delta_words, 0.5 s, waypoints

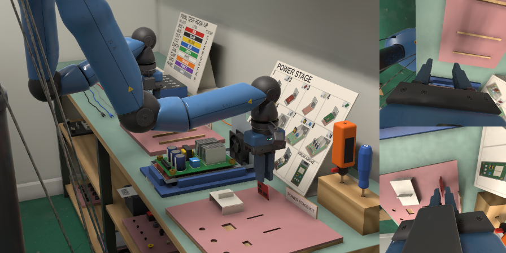R 172 630 1405, 0 100 0, 91 0 42, 14. L -148 568 1781, 0 100 0, 93 0 36, 50. Base. Camera 704, -1 33 94, 100 3 0

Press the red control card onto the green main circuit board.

R down 14 away 1 cw 1 close 14 L right 0 B500500500
